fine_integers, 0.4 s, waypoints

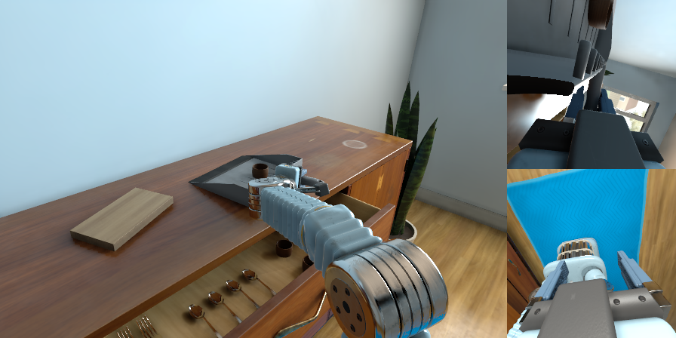R 424 -202 839, 0 0 -100, 0 -100 0, 94. L 383 615 835, 92 31 -24, 21 12 97, 28. Camera -256 172 1220, 66 62 -43, 70 -72 3
42438,-20223,83947,31402,-1,-22,9400,38345,61533,83524,11341,16675,12668,2835

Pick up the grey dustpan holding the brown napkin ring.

42485,-20216,83968,31403,-1,-30,9400,38399,61510,83749,11122,16398,12877,14
